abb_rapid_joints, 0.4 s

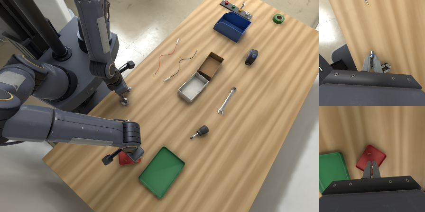R joints 12 41 15 98 131 -55 -40, 479 -250 32, -4 -14 -99, -96 28 0, 4. L joints -56 49 -10 118 145 -38 133, 318 -5 29, 16 22 -96, 81 -58 0, 9. Torso joints 486. Camera 593 -285 772, -12 35 -93, 89 45 5
T_ROB_R: MoveAbsJ [11.8,41.5,14.8,98.3,131.3,-55.2,-39.8], vmax, fine, tool0;
T_ROB_R: g_MoveTo 3.8;
T_ROB_L: MoveAbsJ [-56.2,49.1,-10.4,117.8,145.2,-37.6,132.9], vmax, fine, tool0;
T_ROB_L: g_MoveTo 8.7;
Set_torso [485.6];

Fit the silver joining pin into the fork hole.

T_ROB_R: MoveAbsJ [15.0,37.6,22.0,99.8,134.0,-55.3,-55.1], vmax, fine, tool0;
T_ROB_R: g_MoveTo 0.0;
T_ROB_L: MoveAbsJ [-53.6,41.1,-9.4,119.6,137.0,-40.0,119.0], vmax, fine, tool0;
T_ROB_L: g_MoveTo 0.0;
